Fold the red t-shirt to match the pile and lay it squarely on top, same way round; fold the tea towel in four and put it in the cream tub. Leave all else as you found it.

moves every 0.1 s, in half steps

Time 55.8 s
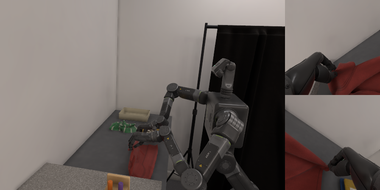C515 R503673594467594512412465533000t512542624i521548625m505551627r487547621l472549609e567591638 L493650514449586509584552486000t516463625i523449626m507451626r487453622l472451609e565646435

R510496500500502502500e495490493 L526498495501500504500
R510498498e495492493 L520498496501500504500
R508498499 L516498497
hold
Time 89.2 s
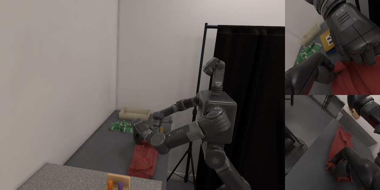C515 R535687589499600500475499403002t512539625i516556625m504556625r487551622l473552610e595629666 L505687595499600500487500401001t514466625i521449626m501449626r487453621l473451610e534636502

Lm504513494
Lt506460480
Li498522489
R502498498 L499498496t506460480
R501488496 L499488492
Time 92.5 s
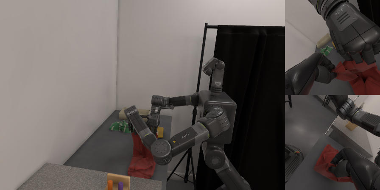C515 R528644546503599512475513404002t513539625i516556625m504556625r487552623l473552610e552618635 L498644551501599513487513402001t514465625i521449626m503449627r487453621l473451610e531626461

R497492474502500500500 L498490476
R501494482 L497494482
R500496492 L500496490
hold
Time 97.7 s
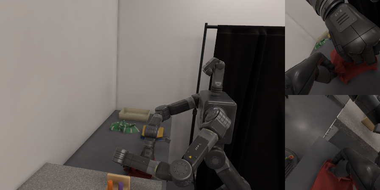C515 R520679501506597524476525406002t513539625i516556625m504556625r487552623l473552610e543621587 L490679506504597526488526404000t514464625i521449626m503449627r487453621l473451610e551636439

R503498504498500500500t504512494i504496497m500504499r499511500l498512501 L502498502496500503500t502485494i500498500m501495499r500491501l496488502
R503498504494500503500t503487499i504513500m500515500r500523501l499521501 L503498504494500501500t501511500i500483501m501478501r499475501l498474501
R503496504493500503500t502476500i503519500m501519500r500524500l500523500 L503496504492500501500t500522500i500475499m501480499r499473500l501473499
R503496504492500501500t501473500i503521500m500517500r501516499l501515499 L503496504492500501500t500526501i499476498m501485498r501480499
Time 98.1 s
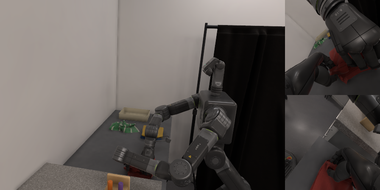C515 R520679501505598521476521405032t515524624i520571625m504572625r487575623l471574610e543622589 L490679506503598522487522403032t515477625i521430626m504429627r486427622l471425610e550636439

R502498502494500501500t500484500i502512500m500509500l502508499 L503496504492500501500t500514500i500486499m500490498r501490499
R502498502494500501500t500496500i501504500l501504499 L503498504494500501500t500503500i500496500m500495499l501497500
R502498502493500503500 L503496504494500501500r500499500
R503498504493500503500i499499500 L502498502492500501500t500499500l500499500
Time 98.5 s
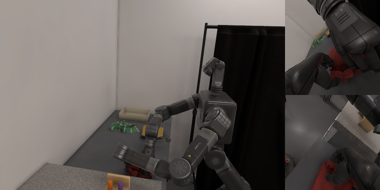C515 R520679501504599516476516404048t515515624i521578625m504578625r488579622l472580609e544623591 L490679506502599517487517402047t515485625i521422626m504423625r487422621l473420610e550635439

R503498504494500501500 L502496502492500501500
R503496504494500501500 L503498504494500501500
R503498504492500501500 L501498504494500501500
R503498504492500501500 L501498504492500501500
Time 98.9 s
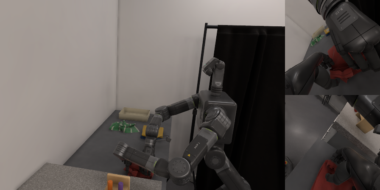C515 R520679501503599511476512404047t515515624i521578625m504578625r488579622l472580609e544625594 L490679506502599512487512402047t515484625i521422626m504423625r488422621l472419609e549634439

R503498504493500503500 L503496504492500501500
hold
L502496502498500500500
hold
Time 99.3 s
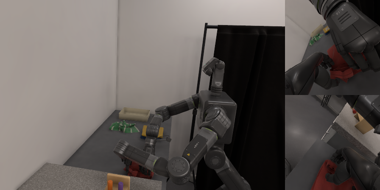C515 R520679501502600509475509403047t515516624i521578625m504578625r488579622l472580609e545626596 L490679507501600509487509401047t515484625i521422626m504423625r488422621l472419609e548634440

L502498502
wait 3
R502498502498500500500 L502498502498500500500
R500498502494500501500 L502498502494500501500
R500500502488500502500 L502500502488500502500
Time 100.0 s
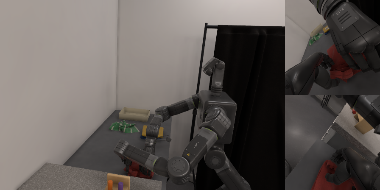C515 R520679501502600507475507403047t515516624i521578625m504578625r488579622l472580609e545626597 L490679506501600507487507401047t515484625i521422626m504423625r488422621l472419609e548633440

R500502500481500506500e509516525 L502502498480500504500
R499504496475500507500 L499502496474500505500
R499502492475500507500 L499500492476500504500
R499502486479500506500 L499500486478500502500
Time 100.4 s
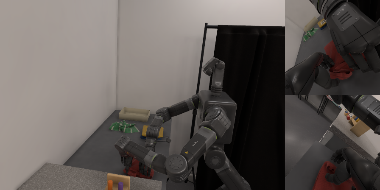C515 R520680500499600493476493403047t515516624i521578625m504578625r488579622l472580609e547631602 L489680505499600494487494401047t515484625i521422626m504423625r488422621l472419609e546631441

R497500474487500505500 L497500474484500503500
R495500464493500503500 L495500464490500502500e501484486
R494500458494500501500 L494500456
R494500458 L494498456498500500500
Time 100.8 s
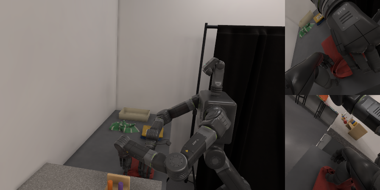C515 R519680492496599484476484404047t515516624i521578625m504578625r488579622l472580609e549633598 L488681498498599484487484402047t515484625i521422626m504423625r488422621l472419609e546629439

R496498466 L498498466
R497492474 L498492476
R498478488502502502500 L500478488502500500500
R502460498504500501500 L499462496504500499500
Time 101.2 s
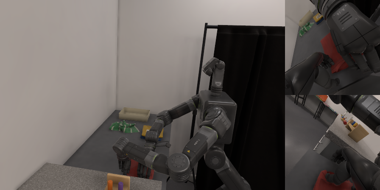C515 R518680486496599484476483404047t515516624i521578625m504578625r488579622l472580609e548632592 L487680492498599484487483402047t515484625i521422626m504423625r488422621l472419609e547627436

R502454502504500499500 L502454502504500499500
R503454504504500499500e483468497 L503454504504500499500
R503458507504500499500e480458504 L504458509504500499500
R505460513504500499500e479452510 L505460513504500499500
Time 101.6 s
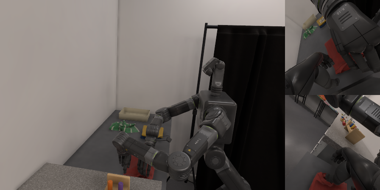C515 R518671487496599487476486404047t515516624i521578625m504578625r488579622l472580609e545626592 L487672492498599487487487402047t515484625i521422626m504423625r488422621l472419609e546625435

R504462524506500497500e483460516 L506460521504500499500
R508462529e488472521 L507462527506500499500
R508462533504500499500 L508464533506500499500
R509466535504500499500 L509466537
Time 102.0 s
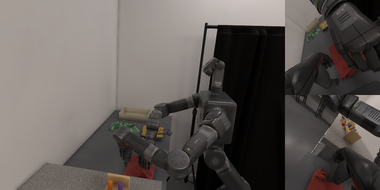C515 R518663492497599490475490404047t515516624i521578625m504578625r488579622l472580609e542619597 L488663497499600491487491401047t515484625i521422626m504423625r488422621l472419609e545623436

R509472537506500499500 L509470539504500499500
R507476539506500499500 L507476539504500499500
R509482539 L509482537506500499500
R509488537504500497500 L509488537
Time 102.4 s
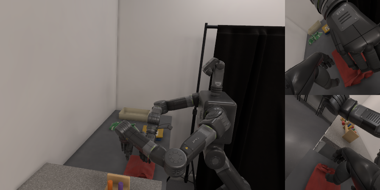C515 R520658499498600493475493403047t515516624i521578625m504578625r488579622l472580609e541616603 L489659504499600493487493401047t515484625i521422626m504423625r488422621l472419609e542624439

R509494535 L509494537504500501500
R509496535504500499500 L509496535
R509500537 L509498535502500500500
R509498537 L509498537
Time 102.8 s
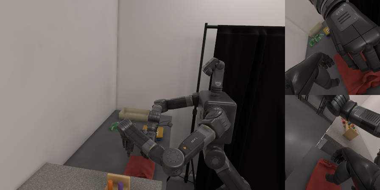C515 R521658507499600496475496403047t515516624i521578625m504578625r488579622l472580609e542615610 L491658513499600496487496401047t515484625i521422626m504423625r488422621l472419609e541625442

R507500537502500500500 L509498537502500500500
R509500539 L509498539
R509500539502500500500 L509500539502500500500
R510500541 L510500541502500500500
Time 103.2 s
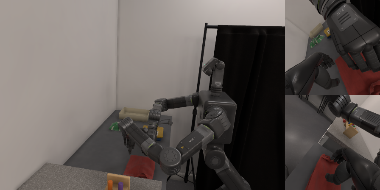C515 R522658514499600497475497403047t515516624i521578625m504578625r488579622l472580609e544616617 L492658519500600497487497401047t515484625i521422626m504423625r488422621l472419609e539626446

R510500541502500498500 L510500541e491502518
R510502541 L510502543502500502500e491502518
R510504543504500499500 L510502543
R510504543 L510504543502500500500
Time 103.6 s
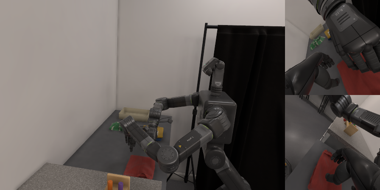C515 R524659524500600498475498403047t515516624i521578625m504578625r488579622l472580609e546616624 L494659529500600498487498401047t515484625i521422626m504423625r488422621l472419609e537627450

R509504539 L509502539
R508504533 L508504533502500500500
R507504525502498500500 L507504525
R506502519 L506502519502500500500
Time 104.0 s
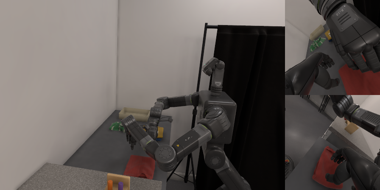C515 R525660531500600499475499403047t515516624i521578625m504578625r488579622l472580609e549616630 L495660536500600500487500401047t515484625i521422626m504423625r488422621l472419609e535629454

hold
L503498504
R502498502
hold
hold
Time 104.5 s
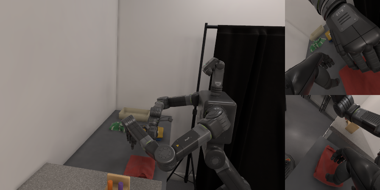C515 R525660532500600500476500403047t515516624i521578625m504578625r488579622l472580609e549616631 L495660537500600500487500401047t515484625i521422626m504423625r488422621l472419609e535629455

Rt500496500i500504500m500504500r500504500l500504500 L497494496500498500500
R501500504 L491490494500494500500
R499500506498500500500 L483484487500490500500
R500502508 L481480483500488502500
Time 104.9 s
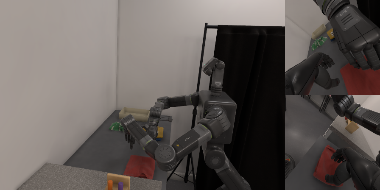C515 R525661533500600499476499403055t515512624i521582625m504582625r488582622l472584609e549616632 L492658535500600500492500400047t515484625i521422626m504423625r488422621l472419609e535628454

R498504509498498500500 L478478480500486502500
R497506507 L478478480500486500500
R495506507 L479478477500486500500
R493508507498498500500 L482478479500486500500
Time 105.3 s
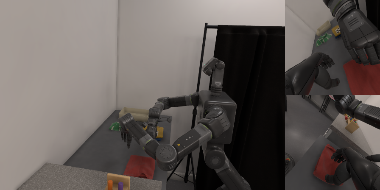C515 R524662534500600499477499403055t515512624i521582625m504582625r488582622l472584609e550617633 L488654530500600501502501400047t515484625i521422626m504423625r488422621l472419609e535626452

R492508510 L482480479498486500500
R494510509 L482480479498488500500
R491510508498500500500 L483480477500488500500
R491512508498498500500 L485478476500486500500
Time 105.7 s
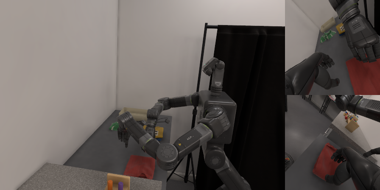C515 R521665535500600497478497403055t515512624i521582625m504582625r488582622l472584609e551618634 L484651525500600500511500401047t515484625i521422626m504423625r488422621l472419609e535624449

R491510506 L487478476500486500500
R491510506498498502500 L487478474500486500500
R485512507 L487478472500484500500
R481514510 L487478472500482500500
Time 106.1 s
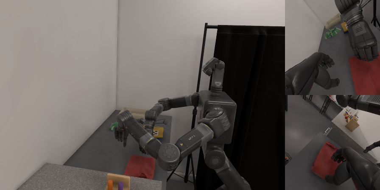C515 R518668536499600496479496402055t515512624i521582625m504582625r488582622l472584609e552620634 L480646520500600500522500403047t515484625i521422626m504423625r488422621l472419609e536622446

R479516510498498500500 L489478472500482502500
R477518508 L491478471500482500500
R475520509 L491478471498482500500
R477520508498500500500 L491480473498482500500
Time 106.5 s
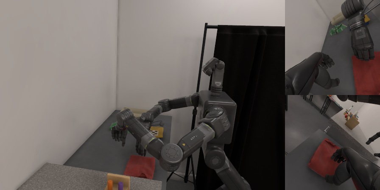C515 R514671538499600496480496402055t515512624i521582625m504582625r488582622l472584609e552622633 L478643514500600500534500406047t515484625i521422626m504423625r488422621l472419609e538620442

R485522507 L493482475500482500500
R493524505 L496484478500482500500
R498526502 L499486482500484500500
R500528502 L499486484500484500500
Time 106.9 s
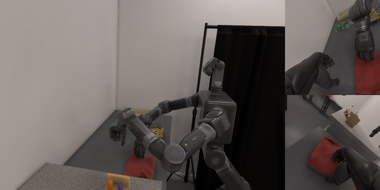C515 R511677538499600495480495402055t515512624i521582625m504582625r488582622l472584609e553624632 L477640508500600500547500411047t515484625i521422626m504423625r488422621l472419609e540618439

R502532502500498500500 L499488486500486500500
R502532502 L499490486500486500500
R502530502 L500492488500488500500
R502528502 L500494492500488500500
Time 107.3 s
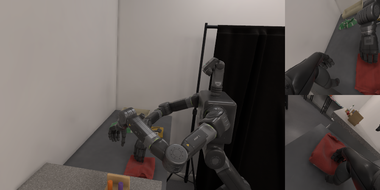C515 R511684538499600495481495402055t515512624i521582625m504582625r488582622l472584609e554628631 L476638505500600501555500416047t515484625i521422626m504423625r488422621l472419609e541617436

R502522502 L502496498500492500500
R502516502 L502496500498494500500
L502496500
R503510504
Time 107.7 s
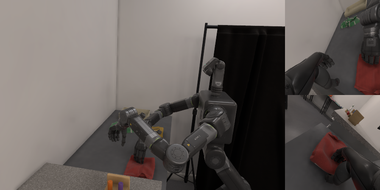C515 R511686538499600494481493402054t515512624i521581625m504581624r488582622l472584609e555630630 L476638505500600500558500419047t515484625i521422626m504423625r488422621l472419609e542617436

Ri500501501m500501501r500501500
hold
Ri501501501m500501502
hold
Rt500506500i500495500m500496501r500495500l500495500
R503508504m500495500
Ri500494499m500495500r500495500l500495500
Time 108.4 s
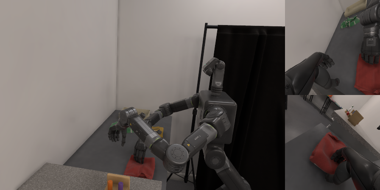C515 R511686538498600493481493402048t515515624i521579626m504579625r488579622l472580609e555630630 L476638505500600500558500418047t515484625i521422626m504423625r488422621l472419609e542617436

R503508506t500504500i500494499m500495500r500495500l500495500
Rt500504500r500495500l500495500
R505506507i500495500m500496500r500495500l500495500
Rt500504500m500496500r500495500l500495500
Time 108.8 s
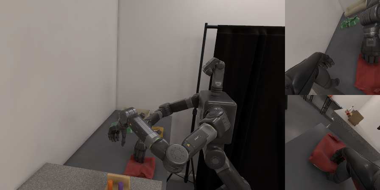C515 R511686538499600493481493402039t515520624i521574625m504575625r488574622l472574609e555630630 L476638505500600500558500419047t515484625i521422626m504423625r488422621l472419609e542617436

Rt500504500i500496500m500496501r500495500l500495500 L502498502
Rt500504500i500496500m500496501r500495500l500495500
Rt500504500i500496500r500495500l500495500
Rt500504500i500496500m500496500r500495500l500495500
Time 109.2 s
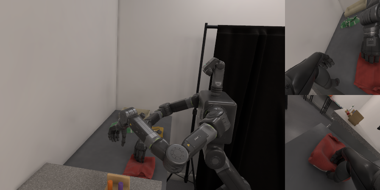C515 R511686538499600494481494402032t515523624i521570625m504571625r488570622l472569609e555630630 L476638505500600500558500418047t515484625i521422626m504423625r488422621l472419609e542617436

R503508506t500504500i500495500m500496500r500494500l500495500
Rt500504500i500495500m500496501r500494500l500494500
Rt500505500i500495500m500496501r500494500l501494500
Rt500505500i500495500m500496501r500494500l501494500
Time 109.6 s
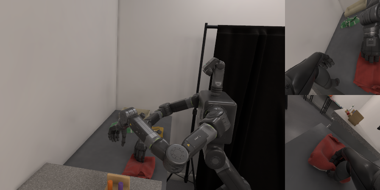C515 R511686538499600494481494402023t515528625i521566626m504566625r488563622l472561609e555629630 L476638505500600500558500418047t515484625i521422626m504423625r488422621l472419609e542617436

Rt500505500i500494500m500496501r500494500l500494500
Rt500506500i500494500m500496501r500494499l500495500
Rt500506499i500493499m500495500r500493499l500495500
Rt500507499i500492499m500495500r500494499l500494500
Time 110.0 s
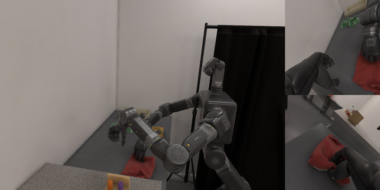C515 R511685538498600494481494402014t515532625i521561626m504561625r488557622l472554609e555629630 L476638505500600500558500418047t515484625i521422626m504423625r488422621l472419609e542617436

Rt500507499i500493499m500495500r500495500
Ri500493500r500495500
Rt500501499i500493499m500501500r500495500
Rt500510497i499494497m500498499r500498500l500503500
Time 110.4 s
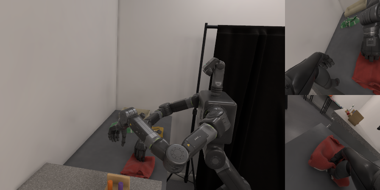C515 R511685538499600494481494402009t515533625i521556627m504558625r487552622l472549609e554629630 L476638505500600500558500418047t515484625i521422626m504423625r488422621l472419609e542617436

Rt502525491i499487494m500494498
Rt504537484i498482491m500491497r500499499
Rt505537482i498480491m501490497
Rt505535482m501491496
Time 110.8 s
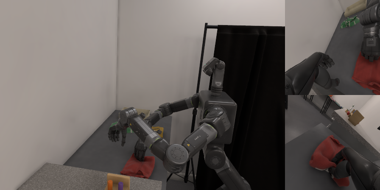C515 R511686538499600494481494402003t514538624i517556625m504557624r487551622l472552609e554629630 L476638505500600500558500418047t515484625i521422626m504423625r488422621l472419609e542617436

hold
Rm500491496l501499500
Rt503535482i494480491r500498500
hold
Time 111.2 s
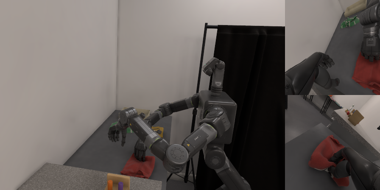C515 R511685538499600494481494402002t517539624i525555626m504556624r487551622l473552610e554629630 L476638505500600500558500418047t515484625i521422626m504423625r488422621l472419609e542617436

Rm500490496
Ri498478490
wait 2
R503500506
R503490504
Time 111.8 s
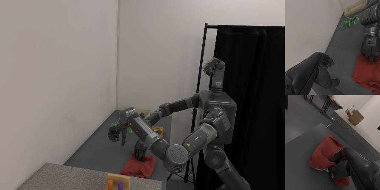C515 R511685538499600494481494402002t515539624i521556626m503556625r487551622l473552609e554629630 L476638505500600500558500418047t515484625i521422626m504423625r488422621l472419609e542617436

R502474502
R502460500502502500500
R502452500
R502450498502500500500
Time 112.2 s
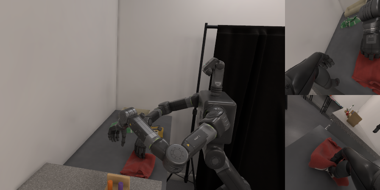C515 R511680538499600495480495402002t515539624i521556626m503556625r487551622l473552609e553626631 L476638505500600500558500418047t515484625i521422626m504423625r488422621l472419609e542617436

R502452498
R501452496502500500500e486470499
R501454496502500500500 Le501494496
R501454494
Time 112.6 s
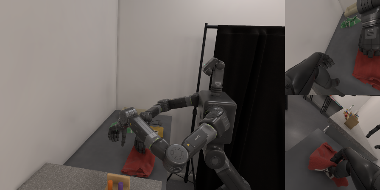C515 R511670537499600497480497402002t515539624i521556626m503556625r487551622l473552609e551620631 L476638505500600500558500418047t515484625i521422626m504423625r488422621l472419609e542617436

R501452494502500500500
R501452494
R499452494502500500500
R499454494
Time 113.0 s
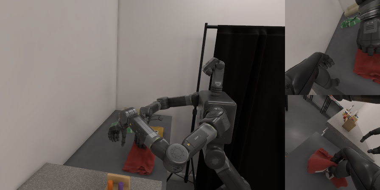C515 R511661536500600498480498402002t515539624i521556626m503556625r487551622l473552609e548616630 L476638505500600500558500418047t515484625i521422626m504423625r488422621l472419609e542616435

R501454496502500500500
R501454496502500500500
R502452498502500500500l500499500
R502452500502500500500
